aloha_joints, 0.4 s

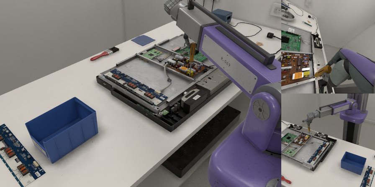R joints 23 96 151 -36 -104 100, 570 -340 1050, 0 0 -100, -64 -77 0, 2, tips 15 30 121, 16 62 122, 7 32 70, -8 29 64, -17 31 57. Torso joints 688. Camera -45 626 1596, 57 -56 -59, -71 -70 -2
[0.401, 1.670, 0.151, -0.636, -1.823, 1.751, 0.02, 0.015, 0.030, 0.121, 0.016, 0.062, 0.122, 0.007, 0.032, 0.070, -0.008, 0.029, 0.064, -0.017, 0.031, 0.057, 0.688]

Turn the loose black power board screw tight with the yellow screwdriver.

[0.446, 1.685, 0.064, -0.545, -1.335, 1.048, 0.00, 0.019, 0.062, 0.106, 0.022, 0.032, 0.110, 0.007, 0.032, 0.070, -0.008, 0.029, 0.063, -0.016, 0.031, 0.057, 0.689]
